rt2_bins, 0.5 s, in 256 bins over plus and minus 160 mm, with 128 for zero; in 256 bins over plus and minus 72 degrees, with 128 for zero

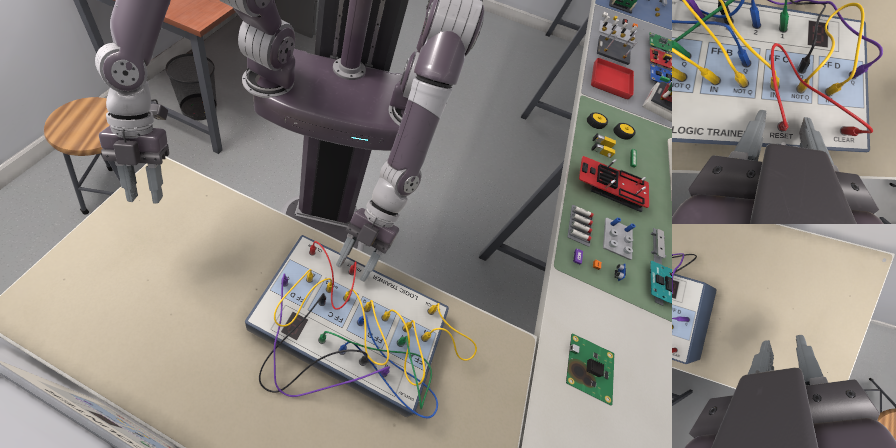R 484 -302 202, 40 9 -91, 20 -98 0, 35. L 465 120 74, 55 -19 -81, -34 -94 -1, 50. Base. Camera 860 64 806, -56 0 -83, -19 97 12

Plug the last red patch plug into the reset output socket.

0 128 128 128 128 128 128 161 102 137 168 128 128 128 120 128 128 128
